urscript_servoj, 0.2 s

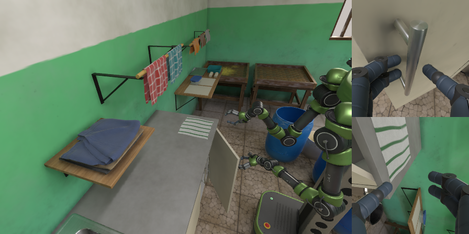R joints -19 14 126 -10 -109 13, 628 -93 1038, 95 1 -31, 31 0 95, 53, tips 0 -36 146, 12 34 147, -12 34 147. L joints -36 -23 110 -20 -21 132, 469 69 764, 84 23 -50, 26 -96 0, 31, tips 0 27 146, 12 -22 147, -12 -20 147. Torso joints 548. Base. Camera 354 1082 1838, 45 -70 -56, -86 -51 -5
servoj([-0.3382, 0.2515, 2.1968, -0.1801, -1.9111, 0.2211]) # right
rq_move(148) # right
set_thumb([0.000, -0.036, 0.146]) # right
set_index([0.012, 0.034, 0.147]) # right
set_middle([-0.012, 0.034, 0.147]) # right
servoj([-0.6366, -0.4039, 1.9258, -0.3508, -0.3669, 2.3035]) # left
rq_move(192) # left
set_thumb([0.000, 0.027, 0.146]) # left
set_index([0.012, -0.022, 0.147]) # left
set_middle([-0.012, -0.020, 0.147]) # left
set_torso([0.548])
set_base([0.000, 0.000, 0.0000])

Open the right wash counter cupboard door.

set_index([0.012, 0.035, 0.147]) # right
set_middle([-0.012, 0.035, 0.147]) # right
servoj([-0.6357, -0.4041, 1.9260, -0.3488, -0.3665, 2.3012]) # left
rq_move(201) # left
set_thumb([0.000, 0.023, 0.145]) # left
set_index([0.012, -0.021, 0.147]) # left
set_middle([-0.012, -0.022, 0.146]) # left
set_base([0.000, 0.000, 0.0001])
